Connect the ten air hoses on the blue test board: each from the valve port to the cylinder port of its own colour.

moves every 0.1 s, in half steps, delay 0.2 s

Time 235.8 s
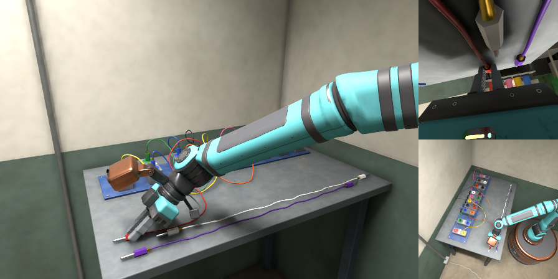C519 R452612392432568472539500408014

hold
R504490501502500498500
R509478504503498493500
R514454509507492486500
R516434515510488479500
R509418531514484472500
R500414545517482465500
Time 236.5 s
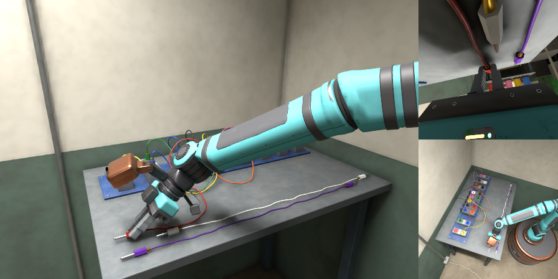C519 R452610392434570472539500408014

R485418563520480463500
R475422573520478463500
R467426579523478464500
R465428580523478464500
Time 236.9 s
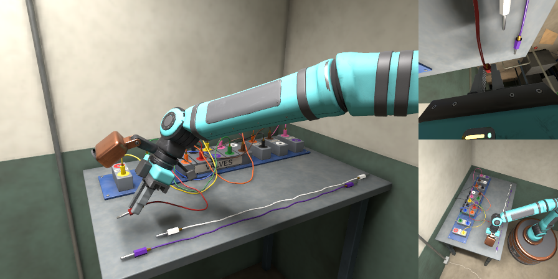C519 R453595399452584473549500413014

R465430580527478465500
R465434580527478465500
R465438582529478467500
R467442581529480467500
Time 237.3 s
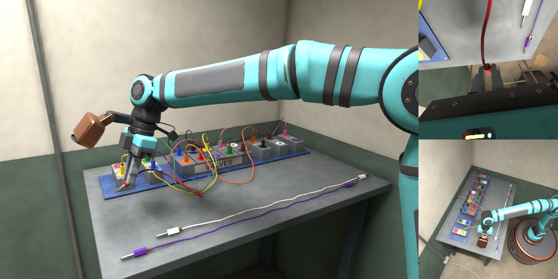C519 R447583413475595481561500420014

R467448579530480469500
R467452579530480469500
R467456579532478470500
R467462581535478472500
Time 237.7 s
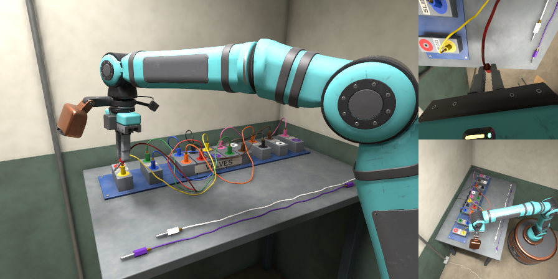C519 R440573427496600496570500429014

R469466579535478474500
R469470579535478474500
R469474579535478474500
R469476579537478475500
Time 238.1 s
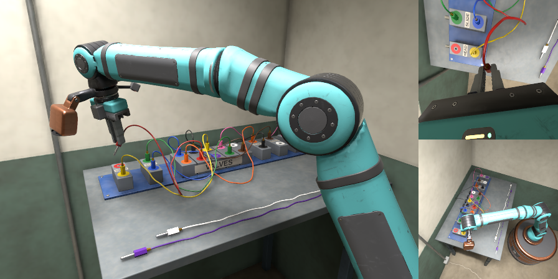C519 R434567441512598516579500438014

R468478577538478477500
R468480577538478479500
R470488575539478481500
R473500570535480484500
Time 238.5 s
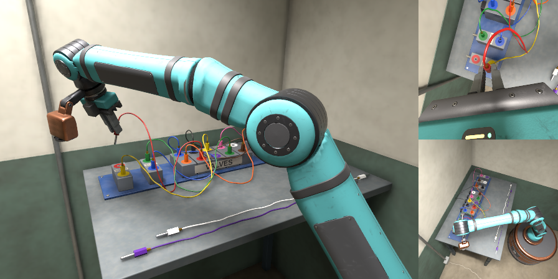C519 R429563453522591535585499448014

R479522554528484488500
R486546538521490491500
R492568520511494495500
R498578509
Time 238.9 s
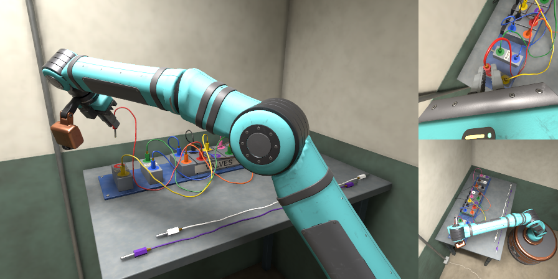C519 R423562467526577558591499459014

R502578500
R503574497
R503558497
R504542499
